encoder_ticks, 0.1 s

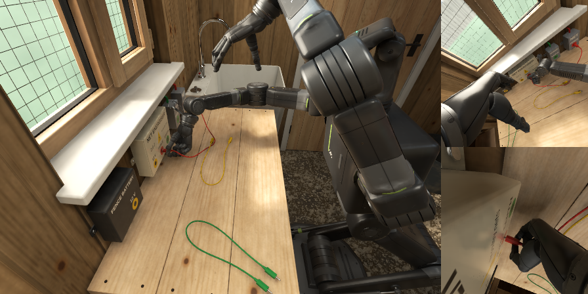R joints 91 32 -77 71 96 -59 146, 690 -73 72, 42 88 -24, -3 -25 -97, 0, tips 17 42 106, 19 50 108, 6 46 61, -10 43 56, -22 42 51. L joints 153 1 -86 69 103 -99 70, 429 -80 421, 0 0 -100, -100 0 0, 96, tips 15 12 123, 21 -106 124, 4 -106 125, -13 -107 122, -28 -104 102. Torso joints 173. Base. Camera 408 573 641, 9 -78 -62, -99 -10 -1
3080,2409,1170,2851,3144,1381,3708,0,17,42,106,19,50,108,6,46,61,-10,43,56,-22,42,51,3787,2058,1064,2837,3225,922,2845,96,15,12,123,21,-106,124,4,-106,125,-13,-107,122,-28,-104,102,173,0,0,2048

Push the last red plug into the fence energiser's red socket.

3082,2401,1175,2823,3151,1375,3686,0,22,66,86,25,26,85,6,46,63,-10,43,55,-22,41,51,3786,2057,1064,2835,3225,923,2843,96,15,12,123,21,-106,124,4,-106,125,-13,-107,122,-28,-104,102,173,0,0,2048
